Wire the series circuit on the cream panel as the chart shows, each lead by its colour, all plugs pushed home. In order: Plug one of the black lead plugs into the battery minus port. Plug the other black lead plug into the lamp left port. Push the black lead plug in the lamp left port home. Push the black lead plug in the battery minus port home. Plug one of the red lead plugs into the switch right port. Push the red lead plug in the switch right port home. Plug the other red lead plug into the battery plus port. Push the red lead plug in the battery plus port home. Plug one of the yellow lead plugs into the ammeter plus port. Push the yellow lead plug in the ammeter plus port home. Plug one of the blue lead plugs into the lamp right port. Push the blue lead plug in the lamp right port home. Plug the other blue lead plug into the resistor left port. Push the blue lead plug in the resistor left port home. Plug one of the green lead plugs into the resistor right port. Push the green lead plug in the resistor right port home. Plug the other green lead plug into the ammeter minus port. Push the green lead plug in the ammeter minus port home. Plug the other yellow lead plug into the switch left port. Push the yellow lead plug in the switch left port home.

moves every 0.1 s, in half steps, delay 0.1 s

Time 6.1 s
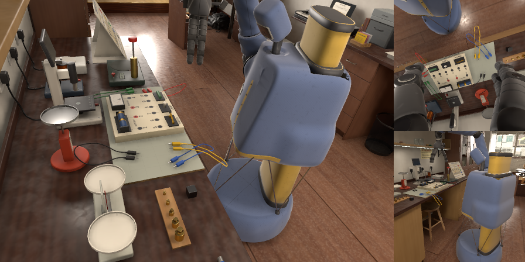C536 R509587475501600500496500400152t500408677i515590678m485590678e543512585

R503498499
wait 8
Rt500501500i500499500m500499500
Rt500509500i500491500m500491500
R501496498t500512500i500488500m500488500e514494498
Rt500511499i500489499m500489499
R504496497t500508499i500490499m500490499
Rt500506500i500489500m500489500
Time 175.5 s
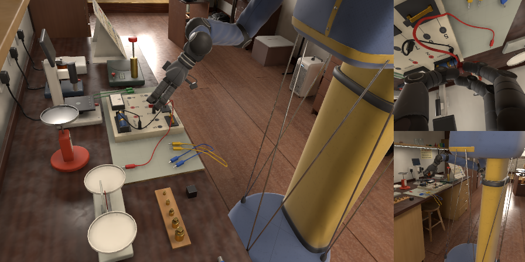C536 R475636460443580480503477403000t500489659i515515662m485500657e563605584

Re455470519
R503498497e457470516
Re458470514
Re458468514
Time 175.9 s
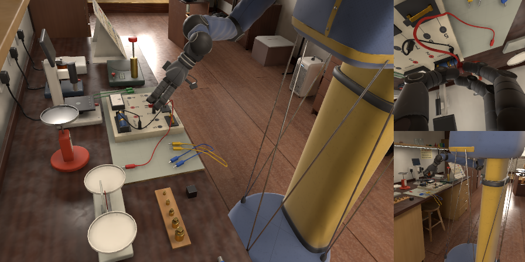C536 R475636459443579480503477403000t500489659i515515662m485500657e553598588

Re456466514
R502500499e458464514
R502500499e454462515
Rt500515492i500477485e452460513
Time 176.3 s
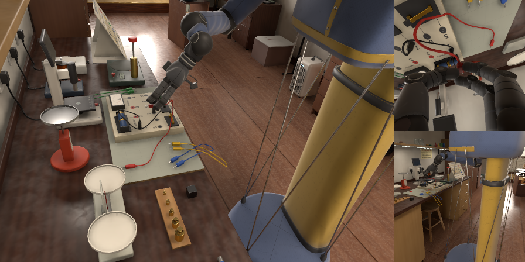C536 R475636460443579480503478403000t500489659i515515662m485500657e543590591

Re453460511
Re455458510
R504498499e455456510
Re455454510
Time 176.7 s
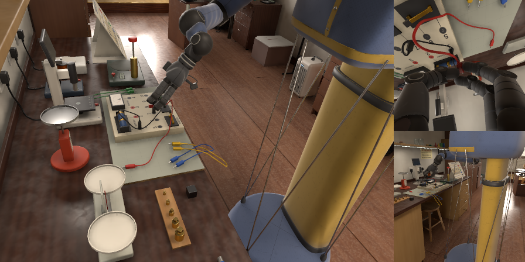C536 R475636459442579480503478403000t500489660i515515662m485500657e533582593

Re455452508
Re456454506
R502498499e458452505
Re457452503
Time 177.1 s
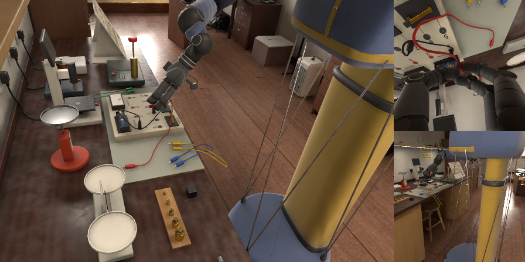C536 R475636459442579480503478403000t500489660i515515662m485500657e524573594

R502498499501500498500e455454504
Re446446500
R501496498e449444502
Re456450500
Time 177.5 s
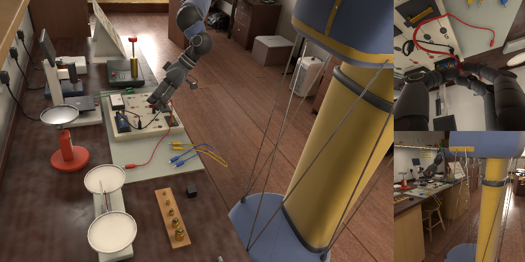C536 R475636460443579480503478403000t500489660i515515662m485500657e515564593

Re461448501
Re463450500
R504498501499500498500t500515490i500476484m500493495e456442498
Re440422492
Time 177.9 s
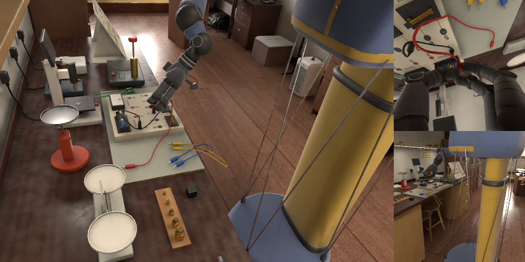C536 R476636459443580480503478403000t500489660i515515662m485500657e509558592

Re443424491
Re460444490
Re464448489
Re465448487
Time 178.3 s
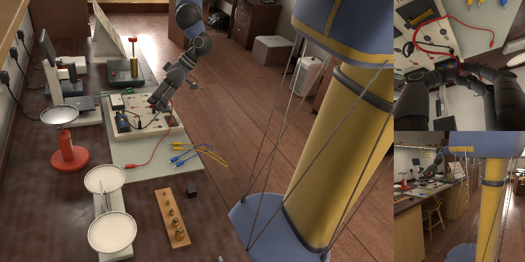C536 R475636460443579480503477403000t500489660i515515662m485500657e499545589

R503498497e465448485
Re466450482
R502498499e468448482
R502496499e468446482
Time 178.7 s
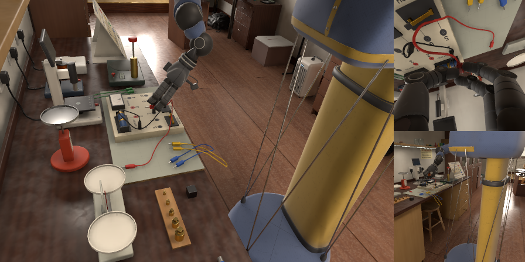C536 R475636460443579480503477403000t500489660i515515662m485500657e492535585

Re467446478
R504498499501500498500e468448476
Re470448473
Re469444471
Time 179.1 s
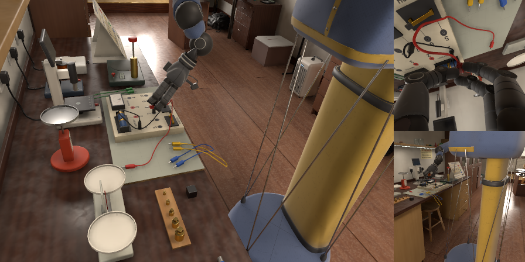C536 R475636460443580480503477403000t500489660i515515662m485500657e485524579

Re471446469
Re472444466
Re473444462
Re475446461
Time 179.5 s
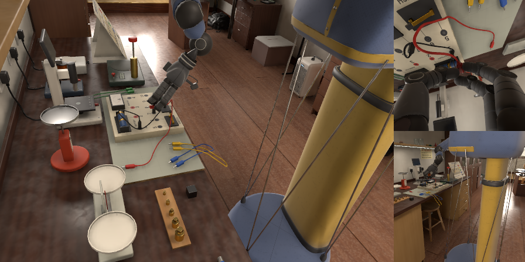C536 R475636460443580480503477403000t500489660i515515662m485500657e479513571

Re482460474
hold
hold
hold
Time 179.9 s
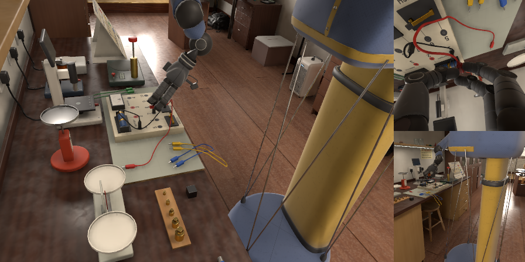C536 R475636460443580480503478403000t500489660i515515662m485500657e476508567

hold
hold
R502498514501514496500
R500498531502530493500
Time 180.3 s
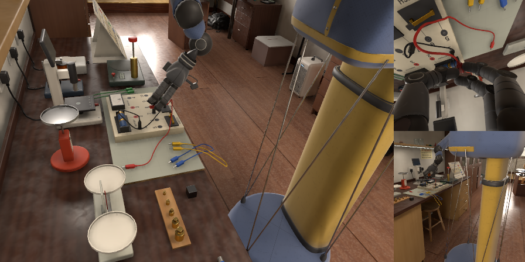C536 R475636461444581482500477403000t500489660i515515662m485500657e476509566

R496498538506536486500
R493496535509536466500e497502490
R491494534509538450500
R489496534508538440500
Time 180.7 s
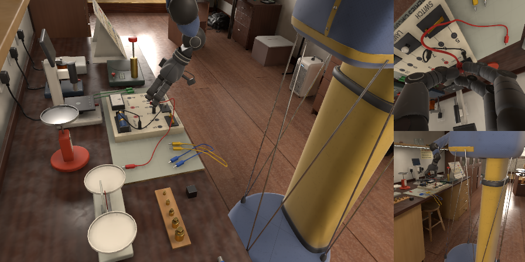C536 R474636469460592498471485406000t500488661i515515661m485500657e476510565

R490498530503536435500
R489500528497534430500
R487504528490532428500e520504549
R487512528486534425500
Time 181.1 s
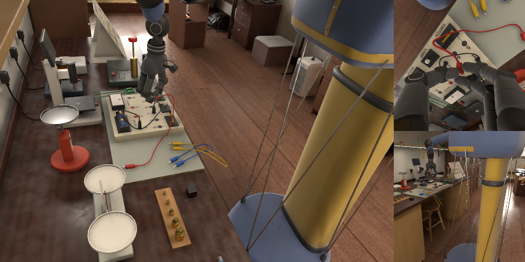C536 R473638476506600501446504416000t500488661i515514661m485500658e479508573

R487522522479534423500
R490530517472534423500
R491540513465534427500
R494548508462536432500
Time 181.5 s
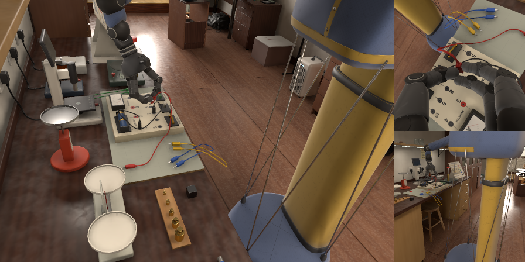C536 R472643479554581477434524429000t500488661i515513660m485499657e483520577

R498552507470526450500e514576475
R502550501482514474500t500517489i500479488
R512536497
R525522493498502499500
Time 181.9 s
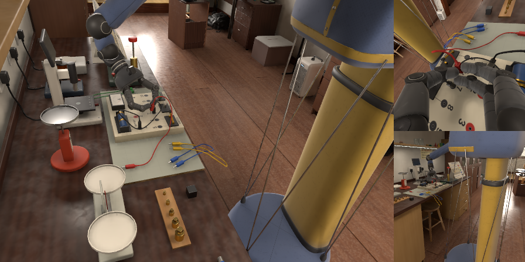C536 R473653479567562459432530433000t500487662i515508656m485499657e485532573

R529508494t500521484i500487497m500493495
R531502493t500517487i500493500
R521498494m500491495
Ri500492498
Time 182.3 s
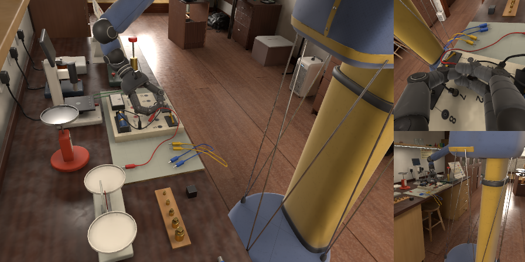C536 R478654478567562459431530434000t500493660i515501655m485500657e487534576

hold
Rt500516487m500490495
hold
Rt500517487
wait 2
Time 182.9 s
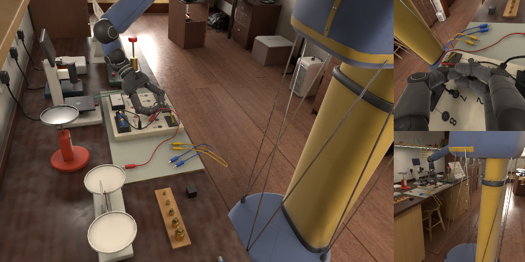C536 R478654478567562458431530434000t500493660i515501656m485500657e487534576

Ri500492497
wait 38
R500478500502498501500
R498462501504492507500t500512490i500497499m500495497
R498458499513472523500t500500496i500507502m500506500
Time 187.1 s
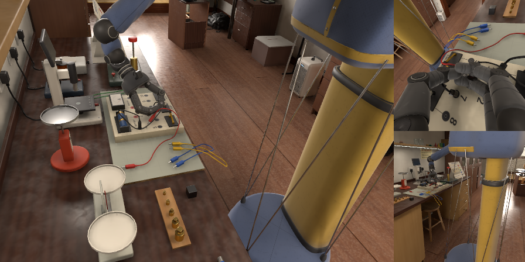C536 R478652478567563460432530433000t500493660i515500656m485500657e486531577

R501468496521454540500t500490498i500514503m500516502
R499472490522442550500t500488500i500514504m500517503
R501478489519440553500t500490501i500513504e459426443
R501480489514440556500i500507502e470434459
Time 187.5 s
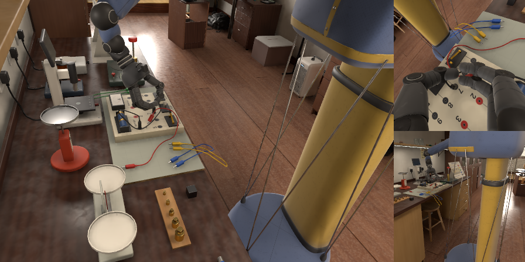C536 R477647478554583488449522417008t500483658i515513659m485515659e479517568

R499486490506440559500e477442469
R499492490497440557500
R499494488491440557500
R499498490484440554500
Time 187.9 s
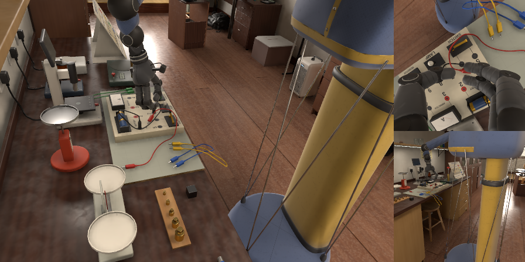C536 R475645477518598505483509402015t500480659i515518660m485518660e476507566

R497500490479442551500
R495502491474446547500e540508591
R495504491470450542500e553514608
R494500493475464530500e551518594
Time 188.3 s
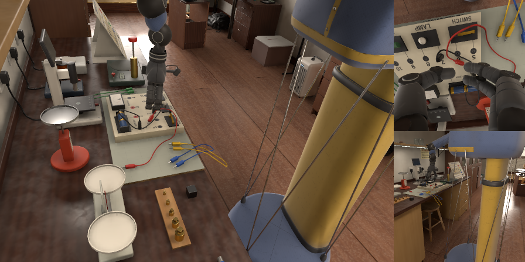C536 R472646474484598490523494403015t500480659i515518660m485518660e482508581

R498498499487482514500
hold
hold
hold
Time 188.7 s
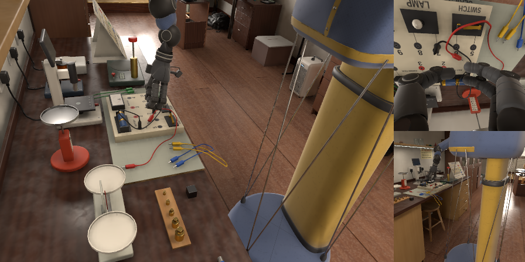C536 R471646474478595480536489407015t500480659i515518660m485518660e486509587

hold
hold
R502498501
hold
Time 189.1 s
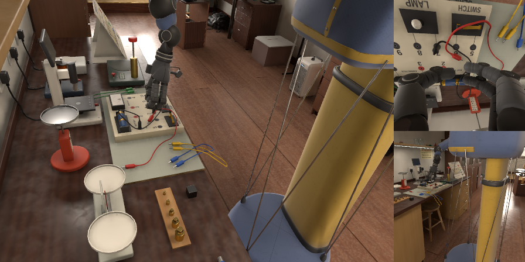C536 R471646474477595480536488407015t500480659i515518660m485518660e486509588

hold
R499500498501496502500
R496512495499472502500
R493528491497448503500
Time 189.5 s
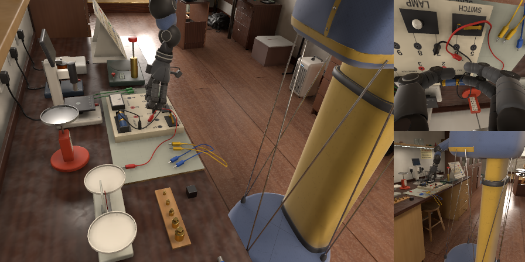C536 R471647474478595479538489408015t500480659i515518660m485518660e487510588

R492534494495436504500e514508521
R495534497493440506500e511504516
R500530500495460504500
R503524503497480503500
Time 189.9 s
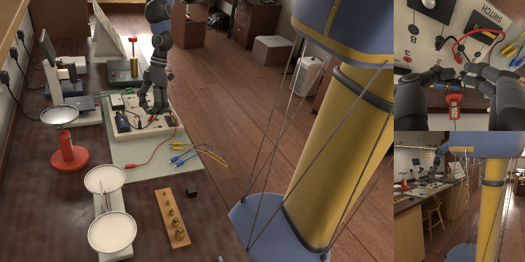C536 R470655473486594469572488432015t500480659i515518660m485518660e488511591

R505522503
R503520503t500505500i500496500m500496500
R502512501t500506500i500495500m500495500
Rt500506500i500495500m500495500
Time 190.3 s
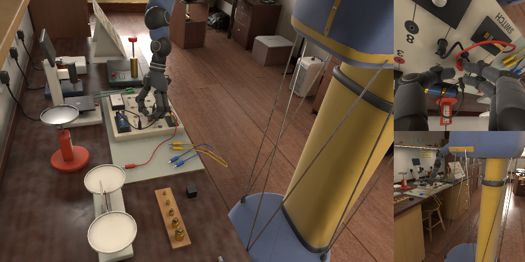C536 R470659474488594467576487436011t500483659i515516660m485516660e489513591

Rt500504500i500495500m500495500
Rt500499500i500499500m500495500
R502498499t500498499m500495500
Ri500500499m500495500
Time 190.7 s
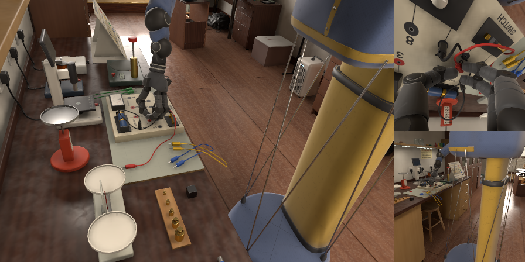C536 R470660474488594467576487436004t500485659i515514661m485510660e489514591

Rm500495499
Rm500495500
Rt500504499i500497499m500498499
Rt500510495i500491496m500495496
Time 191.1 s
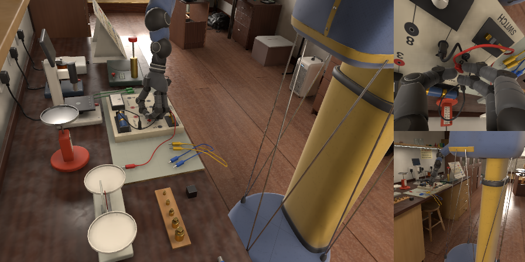C536 R470660474488593467576487436002t500484658i515514660m485505660e489514591

Rt500501500i500499500m500499500
Rt500506497i500494497m500495498
Rt500512493i500489494m500492496
R501496498t500516490i500485492m500488493
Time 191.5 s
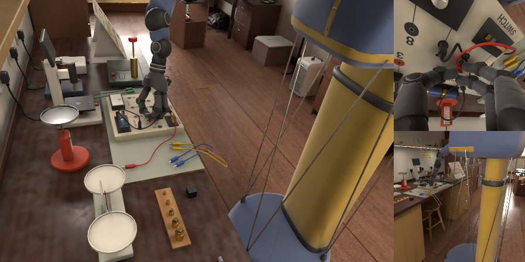C536 R470660474488593467576487436000t500486658i515514661m485501658e489514591

R501490498
R504480499t500515490i500483491
R504470499t500515490m500492495
R502466499
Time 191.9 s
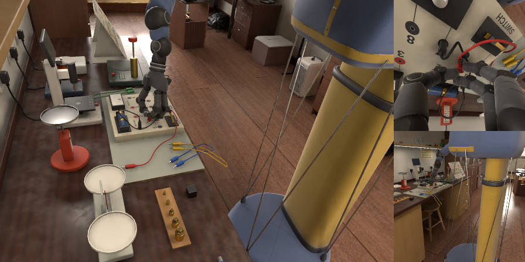C536 R470657474488593467576487436000t500488658i515515662m485498657e490512592

R502476499
hold
hold
hold
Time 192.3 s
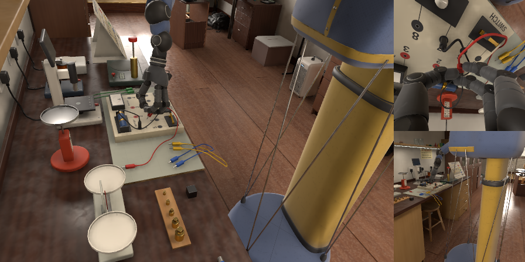C536 R470654474487593467576487436000t500488658i515515662m485498657e490511593

hold
R504492499523504492500e461478442
R504488501543506484500e428460383
R499486498553508481500e425472355
R501490502554508479500e435486348
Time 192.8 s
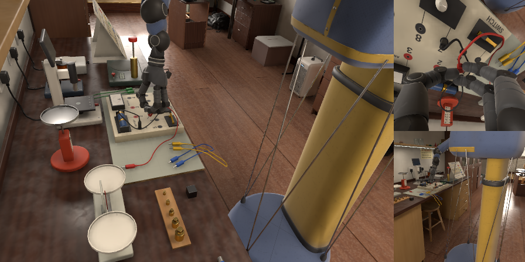C536 R471653475494599484573494432000t500488658i515515662m485498657e479506575

R503492503556510478500
R501494504556510478500
R501496504556508476500
R501502504555508474500
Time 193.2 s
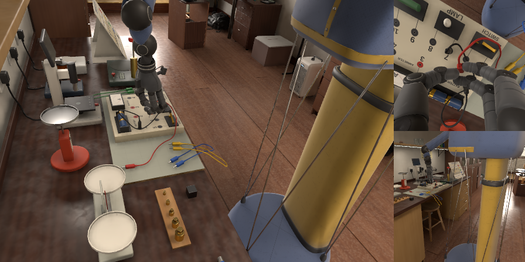C536 R471652477509598520569509428000t500488658i515515662m485498657e470505544

R503508503555508474500
R505512505547508476500e499532330
R506516507538506481500e505516347
R502510508524504489500e506506395
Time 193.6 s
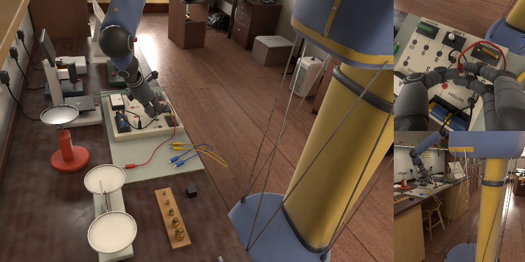C536 R472654479527582550567521429000t500488658i515515662m485498657e468510512

R502502501511500495500e506506446
hold
hold
hold
